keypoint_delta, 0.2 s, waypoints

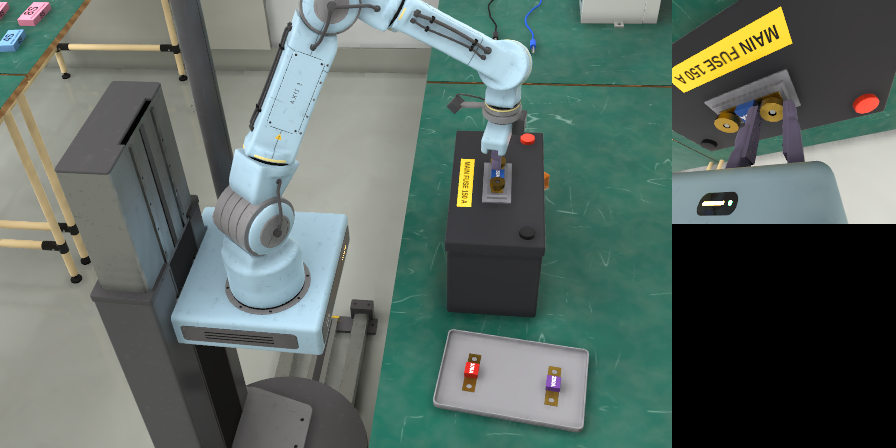R 221 994 1258, -1 100 0, 33 0 94, 25. Base. Camera 1222, -6 67 74, 100 9 0

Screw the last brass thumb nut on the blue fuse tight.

R506500497500501528500501470 B500500500
